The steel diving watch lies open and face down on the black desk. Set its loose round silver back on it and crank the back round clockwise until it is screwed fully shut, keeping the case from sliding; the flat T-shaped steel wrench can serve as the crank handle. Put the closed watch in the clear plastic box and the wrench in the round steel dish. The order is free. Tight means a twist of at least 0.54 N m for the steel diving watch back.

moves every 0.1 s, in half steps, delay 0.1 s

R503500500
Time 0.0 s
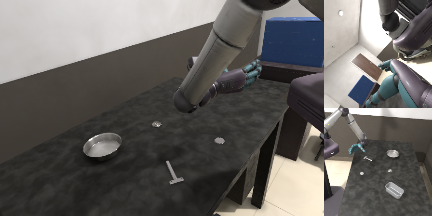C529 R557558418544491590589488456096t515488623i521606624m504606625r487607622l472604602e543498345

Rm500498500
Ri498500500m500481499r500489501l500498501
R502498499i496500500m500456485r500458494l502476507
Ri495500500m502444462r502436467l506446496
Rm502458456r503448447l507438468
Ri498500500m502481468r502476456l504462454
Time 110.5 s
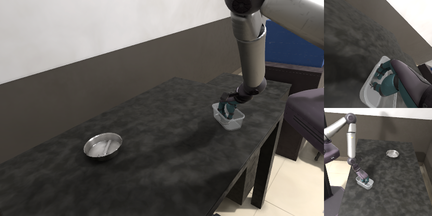C529 R559627445498600502462498593015t515534623i523565625m506563624r490540559l479540554e548501382

R504492499496484498500t500495501
hold
Rr500500502l500500502
hold
hold
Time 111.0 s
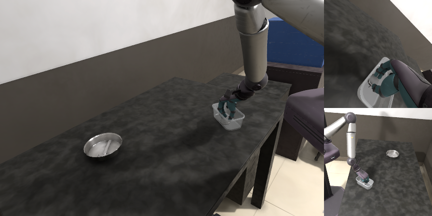C529 R559626445500600499454501589021t515529624i523565625m506565625r491540566l479539559e550499385

R500500503e494508492
R498502504502500499500e493510490
R498508504
R500510500
R500514497
R502516496
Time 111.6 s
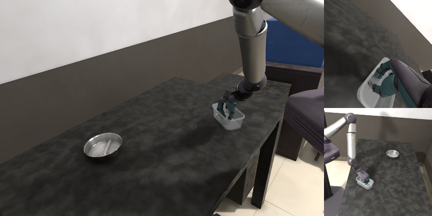C529 R559627446500600500454500589021t515529624i523565625m506565625r491540566l479539559e548501384

R504518495i501501501
R505520494
R504522492m500502501
hold
Ri501503502m500503502
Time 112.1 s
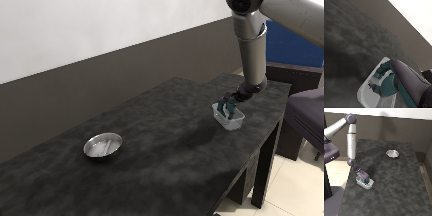C529 R558628446499600501454498589020t515528624i523563624m506563624r491540566l479539559e548503384

Ri501504502
Rt500501500m500504502
Rt500499500i502506502m500506502
R504526492495502496500i502507502
R506532491495508496500t500498500i502508502m500507502
R503536490495516496500
R502538489497522495500i502509502m500507502
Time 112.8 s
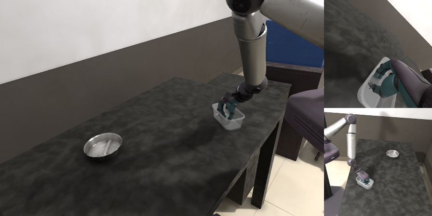C529 R558628446498600502459497591021t514528624i523563624m506565624r491540566l479539559e547503383

R502538489495532496500m500507503
R501538487494538495500i502511503m500508503
R499538488492544496500t502498501m500507504
R497538490492546496500t502500500i501509503m500506503
R497538490492548496500t502507499i500504502m500500501l500500499
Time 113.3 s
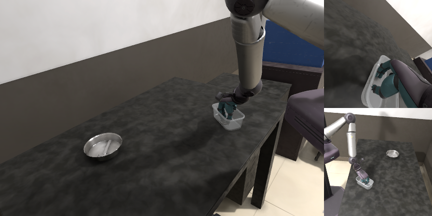C529 R557628446498600503486497599025t514526625i524563624m506568624r491540566l479539559e545504374

R499538491492548496500t501509498i500502501m500498501r499500498l500500498
R499538491492546496500r500500497l501500497
R500538490490542497500m500496501
R500536490492536499500t503507498r500500497l501501498
R500536490492528499500t504506499m499497501r500501498
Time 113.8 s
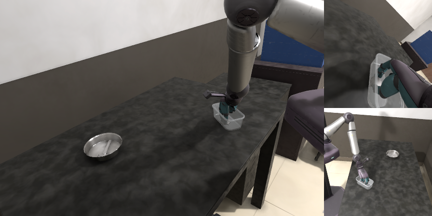C529 R556628446499600503519497598020t510529623i523560622m507569623r490540563l479539556e542508365

R500536490493520497500l500501499
Rt506504500
hold
hold
R500528493493496497500t506503500m500498502
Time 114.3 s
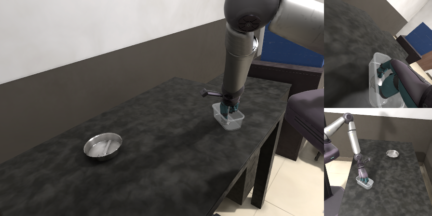C529 R557628445499600503526498597017t509531623i523560622m507567622r490541561l479540555e541509363

R500522493493490497500t505501500m500499502r499500501l500499501
R499514496493486497500t505497501i500506502r500500502l500499503
R499506496495484496500t505495501i500507502m500500502r500500502l500498503
R499498496496484498500t504494502i501507503r500500502l500499503
R500492497497486500500t504493502i501508503m500502503r500500502l500500502
